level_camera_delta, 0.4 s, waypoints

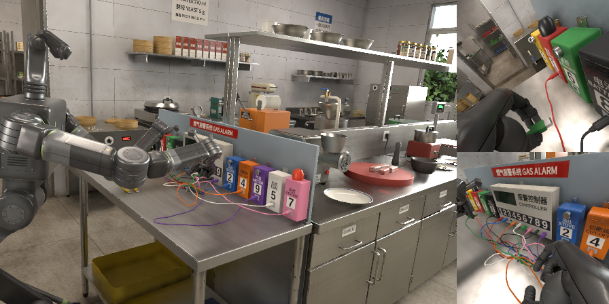R -118 393 1361, -58 74 34, 51 0 86, 14, tips 17 27 106, 17 67 108, 6 43 74, -10 40 66, -22 39 59. L -360 441 1825, 2 98 21, 59 16 -79, 11, tips 14 -34 124, 23 -60 125, 6 -60 124, -10 -43 55, -22 -42 50. Base. Camera 526, 1 21 98, 100 -6 0

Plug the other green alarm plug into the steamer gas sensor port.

R500500500500500500499t500500500i500500500m500500500r500500499l500500500 L475520543501496499489t503473489i498513495m500510495r500501501l500500500 B500500500
